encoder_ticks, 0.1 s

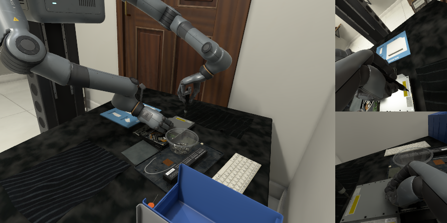R joints 35 13 -81 75 150 44 -26, 470 158 533, 25 74 -63, 95 -32 1, 0, tips 17 43 122, 24 54 125, 6 44 71, -13 41 63. L joints 42 48 -54 75 96 -99 -132, 481 276 621, -1 -5 -100, 94 35 -3, 8, tips 17 -34 123, 25 -58 124, 6 -59 124, -14 -43 56. Torso joints 526. Base. Camera 883 -468 960, -50 74 -44, 81 59 7
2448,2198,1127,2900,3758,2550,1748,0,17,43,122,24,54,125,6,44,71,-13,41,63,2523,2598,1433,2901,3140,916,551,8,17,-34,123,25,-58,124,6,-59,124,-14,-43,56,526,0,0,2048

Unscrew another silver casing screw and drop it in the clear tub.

2449,2197,1127,2898,3759,2550,1747,0,16,43,122,24,52,124,6,44,72,-13,41,63,2472,2638,1487,2934,3189,999,697,0,22,-69,105,23,-40,116,6,-40,113,-13,-42,57,526,0,0,2048
